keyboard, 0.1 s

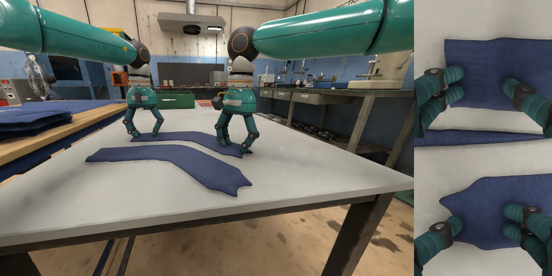R 75 156 376, -2 100 2, -67 -3 74, 41, tips 0 -30 146, 12 29 147, -12 29 147. L -210 155 481, -3 100 -1, 99 4 13, 40, tips 0 29 146, 12 -28 147, -12 -28 147. Base. Head 0 20. Camera 174, 0 34 94, 100 0 0

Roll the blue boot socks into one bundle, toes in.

R> a1 w1 x17 thumb 0 9 -2 index 0 -6 -1 middle 0 -7 -1 L> d1 f1 x14 thumb 0 -8 -2 index 0 6 -1 middle 0 5 -1
